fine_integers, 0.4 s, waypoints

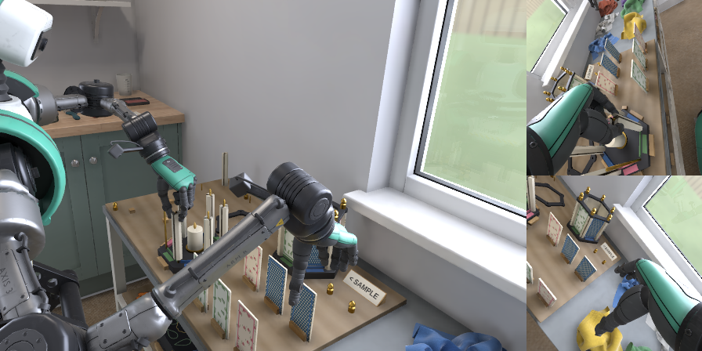R 469 -438 237, 0 2 -100, 89 46 1, 96, tips 15 -12 123, 21 106 124, 4 106 125, -13 107 122, -28 104 102. L 377 -22 169, 0 0 -100, -58 81 0, 6, tips 15 -31 124, 15 -61 126, 7 -43 70, -10 -40 61, -20 -36 58. Base. Camera 119 -873 637, 46 80 -38, 87 -48 4
46878,-43763,23732,-16308,-26753,-247,9600,1497,-1210,12304,2111,10572,12421,395,10638,12530,-1255,10676,12160,-2816,10441,10220,37706,-2179,16946,-9565,29878,54,647,1498,-3056,12414,1543,-6057,12563,660,-4349,6977,-971,-4009,6139,-1952,-3614,5761,0,0,0

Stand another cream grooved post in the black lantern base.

46872,-43770,23741,-16309,-26754,-248,9600,1492,-1200,12307,2113,10562,12425,393,10631,12533,-1256,10666,12164,-2815,10434,10224,37757,-2146,15543,-9575,29856,35,0,1692,-4900,11767,1864,-4140,11861,653,-4339,6954,-988,-4029,6088,-1891,-3682,5711,-8,11,1
